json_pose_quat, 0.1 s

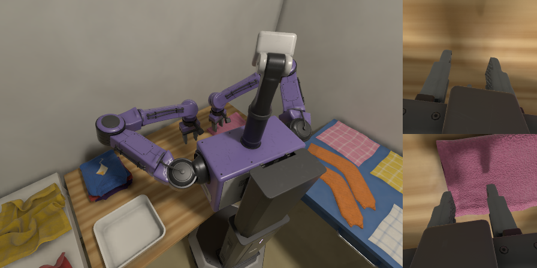R 424 -98 62, 4 -11 -99, 34 -93 12, 43. L 367 99 102, 0 0 -100, 3 -100 0, 47. Base. Camera -265 331 865, 62 -29 -73, -41 -91 1
{"right": {"position": [0.424, -0.098, 0.062], "rotation": [0.059, 0.983, 0.173, 0.010], "gripper": 0.043}, "left": {"position": [0.367, 0.099, 0.102], "rotation": [0.001, -1.000, -0.017, -0.002], "gripper": 0.047}, "base": [0.000, 0.000, 0.000]}

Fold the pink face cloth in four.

{"right": {"position": [0.425, -0.086, 0.046], "rotation": [0.060, 0.990, 0.129, 0.007], "gripper": 0.045}, "left": {"position": [0.369, 0.108, 0.102], "rotation": [0.001, -0.997, -0.078, -0.002], "gripper": 0.049}}
